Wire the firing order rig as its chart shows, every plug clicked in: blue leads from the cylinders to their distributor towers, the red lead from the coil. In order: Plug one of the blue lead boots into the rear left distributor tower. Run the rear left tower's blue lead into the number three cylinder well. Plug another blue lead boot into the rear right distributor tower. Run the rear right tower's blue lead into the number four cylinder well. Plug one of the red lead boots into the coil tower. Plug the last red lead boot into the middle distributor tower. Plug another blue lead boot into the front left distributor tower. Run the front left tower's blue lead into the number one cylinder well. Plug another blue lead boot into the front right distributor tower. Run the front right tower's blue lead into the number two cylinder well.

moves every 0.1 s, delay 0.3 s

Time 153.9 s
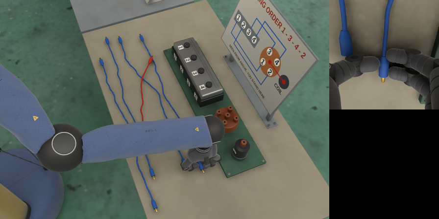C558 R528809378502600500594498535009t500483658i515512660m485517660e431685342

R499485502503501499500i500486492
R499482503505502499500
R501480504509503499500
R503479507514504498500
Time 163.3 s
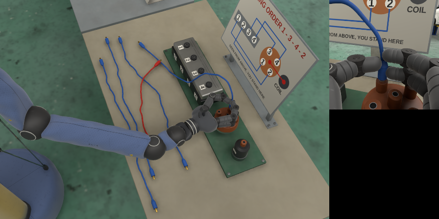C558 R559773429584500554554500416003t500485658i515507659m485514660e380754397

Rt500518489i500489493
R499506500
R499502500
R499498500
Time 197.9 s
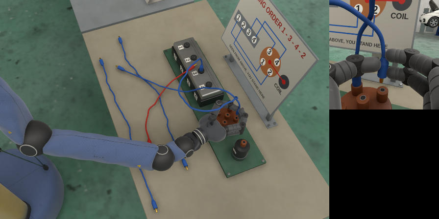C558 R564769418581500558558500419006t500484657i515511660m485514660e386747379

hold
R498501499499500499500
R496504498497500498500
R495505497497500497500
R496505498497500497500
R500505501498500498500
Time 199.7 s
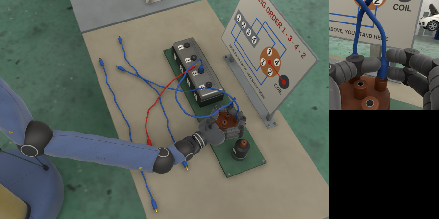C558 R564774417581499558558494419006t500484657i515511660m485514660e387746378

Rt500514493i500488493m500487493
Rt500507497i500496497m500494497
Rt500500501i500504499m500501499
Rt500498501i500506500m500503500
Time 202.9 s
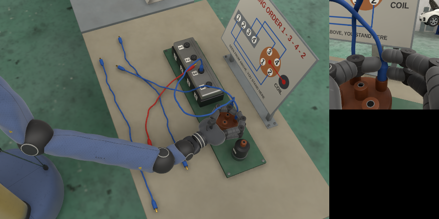C558 R564775417582501558558500418003t500484657i515505659m485514660e388746379

Rm500484492
Rt500510494i500497497m500490495
Rt500499499i500509500m500501498
Rt500492501i500516501m500508500
Rt500491501i500515501m500509500
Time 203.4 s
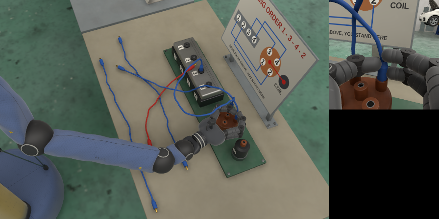C558 R564774417582500558558500418003t500484658i515505659m485514660e387747379

Rt500492501m500508500
Rt500497500i500504500m500504500
Ri500501500m500501500
Rt500501500e507498505
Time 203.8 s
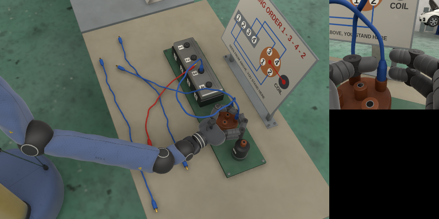C558 R564774417582500558558500418020t500478658i515519660m485520660e387747379

Re508500513
Re510501520
Re511501523
Re512501523
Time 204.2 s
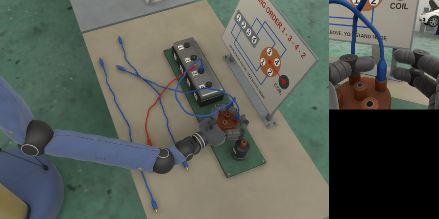C558 R564774417581500558558500419026t500475658i515523660m485524660e387747380

R499499500e512500523
Re513499522
Re513498521
R496498499
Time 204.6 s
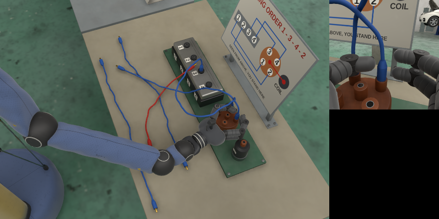C558 R564774417582500558558500418026t500475658i515523660m485523660e389749389

R493496497
R487494491
R480494486
R471494480
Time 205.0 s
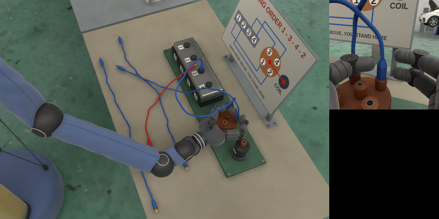C558 R564774417582500558558500418026t500475658i515523660m485523660e391750398

R465492475
R459492472500501501500
R456491470501503502500
R456489473502506503500
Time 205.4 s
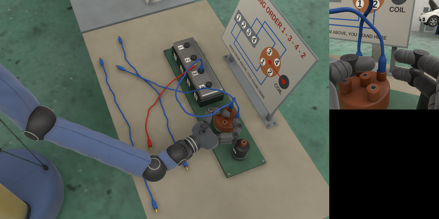C558 R556772411582500558558500418026t500475658i515523660m485523660e383753396

R457488480503508505500e459514523
R458490493503510506500e461514540
R459492507503511507500e459513549
R459494521503512508500e456510557
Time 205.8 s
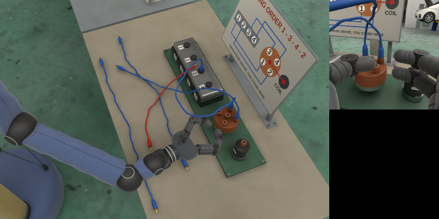C558 R540769399584503555555502416026t500475658i515523660m485523660e364759395

R460496534503512508500e455506565
R461498540503512507500e456501570
R461499543504512507500e457496573
R462498543504512508500e458490574
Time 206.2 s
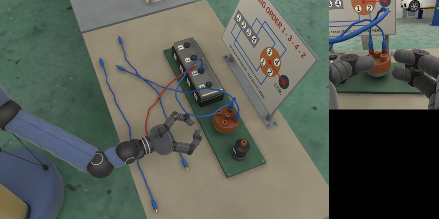C558 R520765399591512540539512409026t500475658i515523660m485523660e345764415

R462498543503512508500e460484575
R467498537502510507500e471479576
R474499529502508506500e486476575
R479500523502507506500e490475563
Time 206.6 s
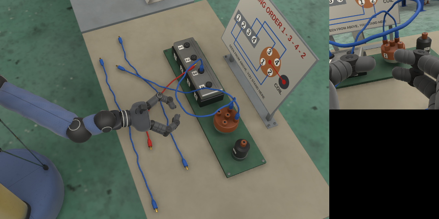C558 R503765417595522524520520404026t500475658i515523660m485523660e325763445

R479500524502507507500e485475553
R474498529502508510500e482470556
R471500533502508514500e483463564
R472502533502508516500e492457566
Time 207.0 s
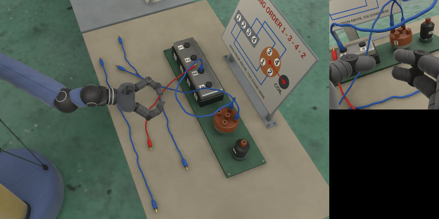C558 R491765430594530513506524403026t500475658i515523660m485523660e315754474

R476505533502507518500
R480508531502506518500
R481509529502506518500
R482509529502506518500
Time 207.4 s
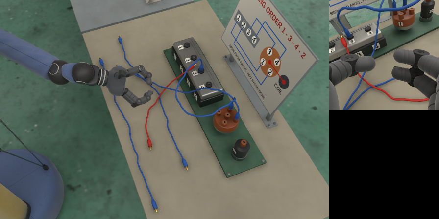C558 R479766443588547505491526404026t500475658i515523660m485523660e307739499

R482510529502506517500e530452549
R482511530502506518500
R481511533502506520500
R480512534503506521500
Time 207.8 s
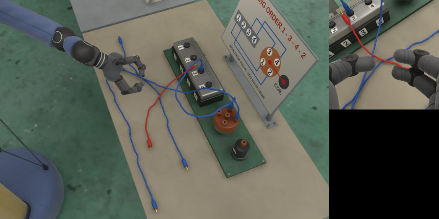C558 R471771456574567500477525406026t500475658i515523660m485523660e310721521

R481512533503506521500
R481512533502506521500
R481511533502506521500
R480511533503505521500
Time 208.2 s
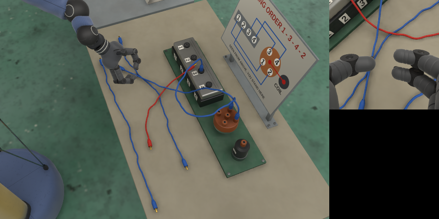C558 R462777469555583497463521410026t500475658i515523660m485523660e322703537

R481511532503505521500e548458517
R482513530503505520500e551453516
R484515528502505518500e549455512
R487517522502504515500e544463507
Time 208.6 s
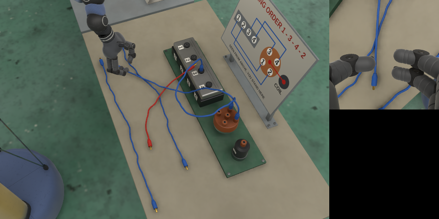C558 R453783483529595496450512414026t500475658i515523660m485523660e337687546

R490517516502503511500e534479501
R494515509501502506500e520496497
R497512503
R498507500500500501500
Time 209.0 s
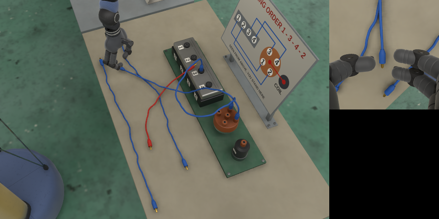C558 R446789494507600497443502418026t500475658i515523660m485523660e355669552

hold
hold
hold
hold
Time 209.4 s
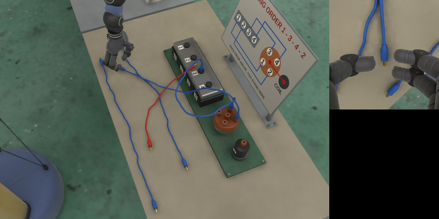C558 R444797498499600498441498419026t500475658i515523660m485523660e359669551

hold
R499498498
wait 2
R500502499501498500500t500501500i500499500m500499500
R501508499501496500500
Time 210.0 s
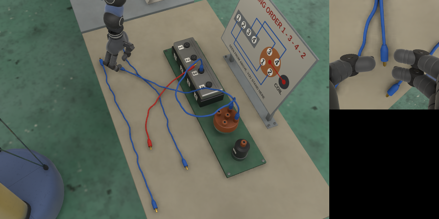C558 R444797498499600498441498419026t500475658i515523660m485523660e359669551

R501514498500495500500t500505498i500496498m500496498
R500517498500495500500t500501500i500499500m500499500
R500518499t500504498i500496499m500496499
R499516499501499500500t500500501i500500501m500500501
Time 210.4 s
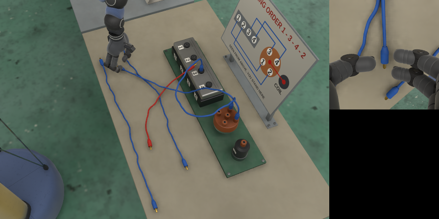C558 R445799498499600499445498417024t500476658i515522660m485523660e360670550

R499511498t500499501
R499506498
hold
Ri500501501
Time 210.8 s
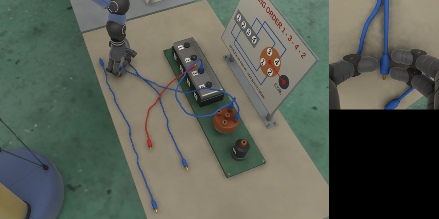C558 R445807497498600499448498415018t500479657i515520659m485520659e360676548

Rt500499501
Rt500498501
Rt500503501i500497501m500496500
Rt500505501i500496501
Ri500496500m500495500
Rt500504500i500495500m500495500
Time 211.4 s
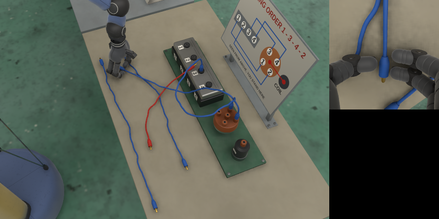C558 R445808497499600499448499415020t500478658i515520659m485521660e360677547

Rt500504500i500495500m500499500
Rt500498500i500495500m500501500
Rt500502498i500498499m500497499
Rt500509495i500493496m500491496
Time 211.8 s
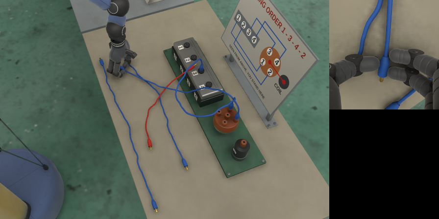C558 R445808497499600500448499415012t500482659i515516660m485516660e360677547

Rt500516491i500489493m500486493
Rt500517490i500487493m500486492
R499499499m500486493
R499496499
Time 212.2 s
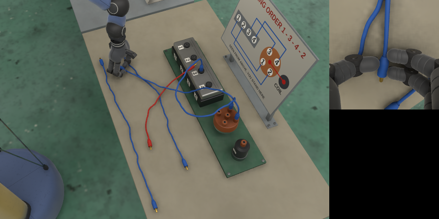C558 R445808497499600499448499415009t500482658i515513659m485515660e360677547

R500491499499500499500
R503484497499499497500t500515492i500488494
R507478495499498495500t500511494i500490495m500489495
R512474493499496491500
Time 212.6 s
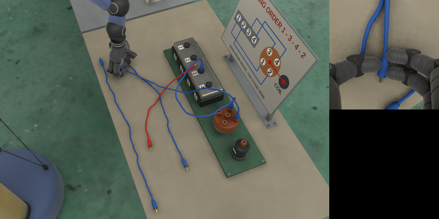C558 R445808497498600499448499415007t500484657i515513659m485514659e360677548

R518472490498495488500t500511494i500490495
R523473488497495485500t500512494m500488494
R526474487497494483500t500514493i500488494m500487494
R528475486497494482500t500516491i500487493m500485492
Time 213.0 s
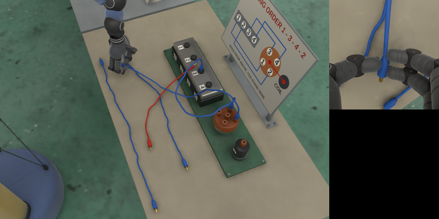C558 R449800496507600498451502413007t500484657i515513659m485514660e356674550

R529476485497494481500i500486492
R529478485497494481500t500516490e471522493
R530478484496493481500
R530478485496493481500
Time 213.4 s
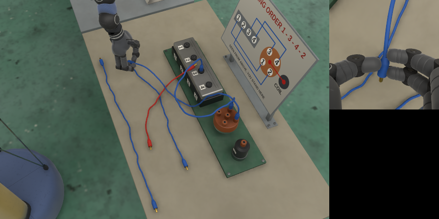C558 R461789490530595496460508409007t500484657i515513660m485514660e345678550

R530479485497494481500
R531478485497494480500
R530479484497493480500
R531481483497493480500e485540475
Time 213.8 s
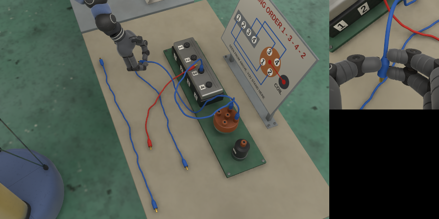C558 R475779484553584495472513405007t500485657i515513660m485514660e335687546

R532484484497493480500
R533489484497493480500
R534493483498493480500
R536496482498493480500
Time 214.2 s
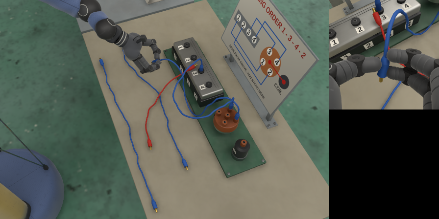C558 R489770478574567498485514402007t500485657i515513660m485514660e328702538

R537499481498493480500
R536500481498493480500e521543454
R537500481498493480500
R537500482497493481500
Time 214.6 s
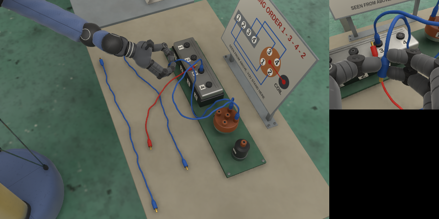C558 R505766471589545504498512401007t500485657i515513660m485514660e329721523

R537500482497493482500
R535502485498493483500
R533505488499494486500e536521458
R528507492500496490500
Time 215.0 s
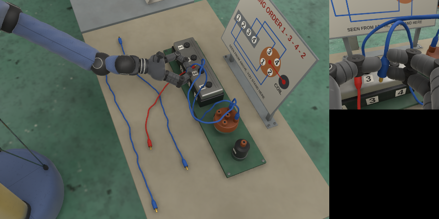C558 R522766465597521511510506401007t500485657i515513660m485514660e339738504

R522507496500498494500t500515491i500487493
R514506498i500486493
R507504500500499499500t500512493i500489494m500488494
R503501499t500511494i500490495
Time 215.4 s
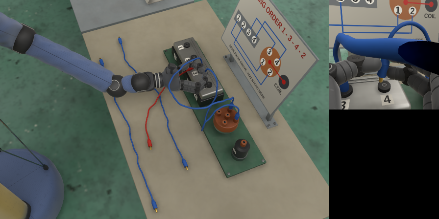C558 R536768460598502519519501402007t500485657i515513660m485514660e352747487

hold
hold
hold
hold
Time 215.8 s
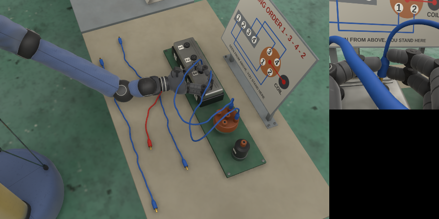C558 R541771460598499520520500402007t500484658i515513660m485514660e357748483

hold
hold
R497502499496500500500
R496505499493500499500
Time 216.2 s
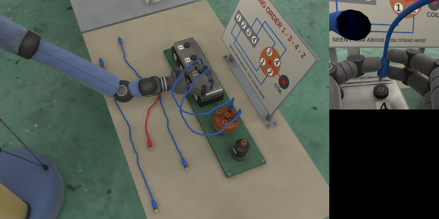C558 R541771460598499520520500402007t500484658i515513660m485514660e357748483

R495507499492500499500
R496506499492500499500
R500506500495500499500
R504505500
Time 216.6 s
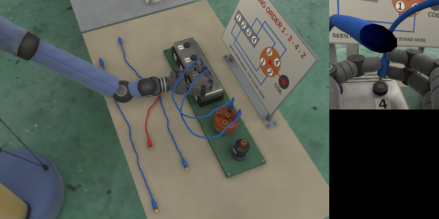C558 R540773460598500520520495402007t500484658i515513660m485514660e356749481

R503503500
R500502499t500513493i500489494
Rt500514492i500487493m500486493
Rt500516491i500486492m500485492
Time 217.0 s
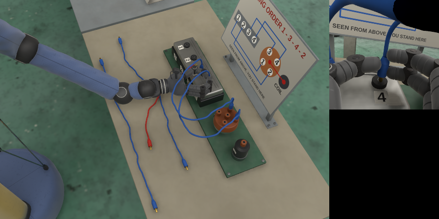C558 R540776460598500520520487403007t500484658i515513660m485514660e355750479

Rt500516490i500485492m500484492
hold
hold
hold
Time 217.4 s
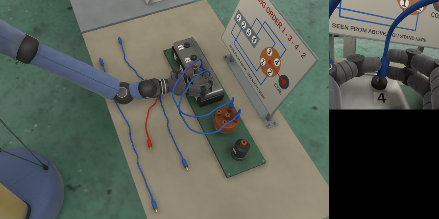C558 R540776460598500520520487403007t500484658i515513660m485514660e356750478

hold
hold
hold
hold
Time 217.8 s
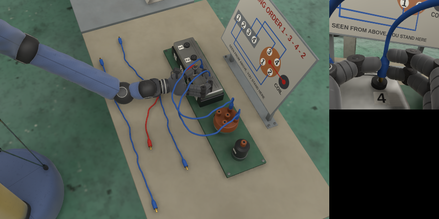C558 R540776460598500520520487403007t500484657i515513660m485514660e356750478

hold
hold
hold
R499500499
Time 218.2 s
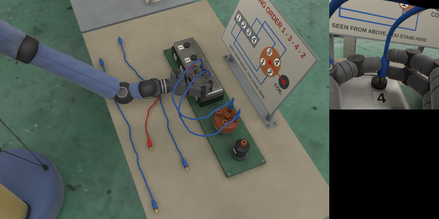C558 R540776460598500520520487403007t500484657i515513660m485514660e356750479

R499499499
R500496500
R501494500500500499500
R501493500500500498500t500515491i500486492m500485492
R499494500501500498500t500512494i500489494m500488494
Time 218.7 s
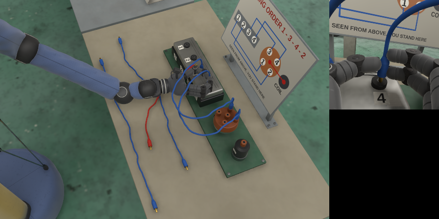C558 R540776460598501520520487403007t500484657i515513660m485514660e356750479

hold
hold
R499498499
hold
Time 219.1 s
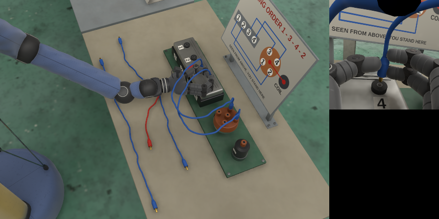C558 R541774461598499520519487403007t500484658i515513660m485514661e356750479

R499499499
R496500498499500501500e502498502
R494502498498500503500
R498503499
R503504499
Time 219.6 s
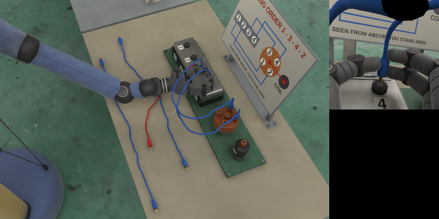C558 R541774461598499520519487403007t500484658i515513660m485514661e356750479

R503503499
R501502499
R499504499t500514492i500488493m500487493
R499506499t500516491i500486492m500485492
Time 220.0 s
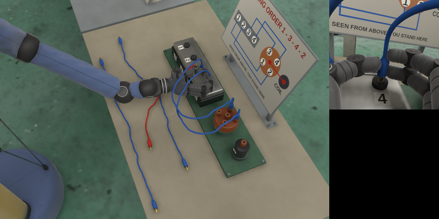C558 R541776460598501520520486403007t500484658i515513661m485514661e356750479

Rt500517490i500485491m500484491
hold
hold
hold
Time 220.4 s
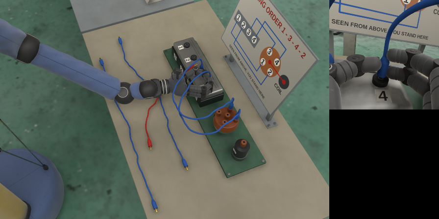C558 R541778460598501520520486403007t500484658i515513661m485514661e356750479

R499502499
hold
Rt500515491i500487492m500486492
Rt500508495i500493495m500493495
Rt500500499i500501499m500501499
Rt500497501i500504500m500503500
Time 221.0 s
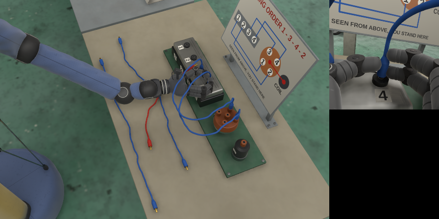C558 R541778460598502520520486403007t500484658i515513661m485514661e357750479

Rt500497501i500504500m500503500
Rm500503500
R499496499502500500500t500499501m500501500
R498493499506500501500
R498491498508500501500
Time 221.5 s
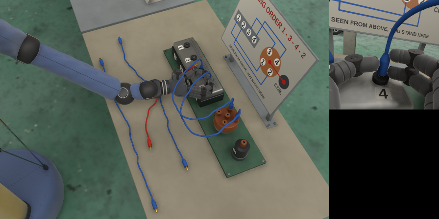C558 R541779460598502520520486403014t500481658i515517660m485517660e356750478

R498490498509500501500t500501500
R499492498507500501500i500499500
R499496499
R499498499501500500500
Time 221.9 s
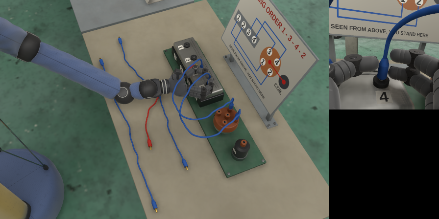C558 R541777460598501520520495402015t500480659i515518660m485518660e357749480

hold
Rt500505500i500495500m500495500
hold
Rt500500499i500495500m500498500
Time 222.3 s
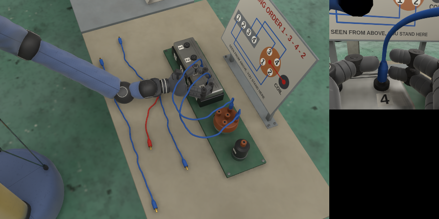C558 R541776460598501520520500402014t500481659i515517660m485518660e357748481

Ri500495500m500500499
Ri500494500
hold
Ri500494500
